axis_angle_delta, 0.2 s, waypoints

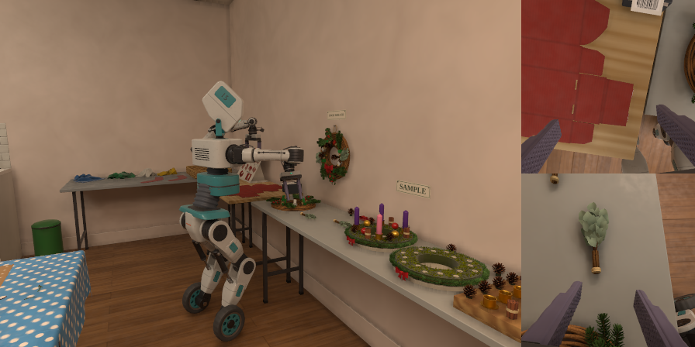R 359 -358 99, -14 -38 -91, -89 46 -6, 70. L 484 194 316, 0 0 -100, 0 -100 0, 128. Base. Camera -1055 -1729 535, 63 76 -14, 77 -64 -2

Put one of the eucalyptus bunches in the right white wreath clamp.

right position: -0.3 -6.2 -0.8; rotation: -0.34 0.36 0.87 10.5
left position: 0.0 0.0 0.1
base: 0.0 0.0 0.0
